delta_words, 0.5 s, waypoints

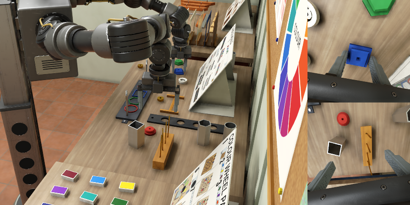R 27 677 1086, 0 100 0, 99 0 -12, 110. L 143 839 1709, 0 100 0, 100 0 3, 48. Base. Camera 860, 1 52 85, 100 -2 0

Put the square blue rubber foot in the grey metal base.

R right 0 tipaway 0 L up 6 near 1 close 47 B500500500
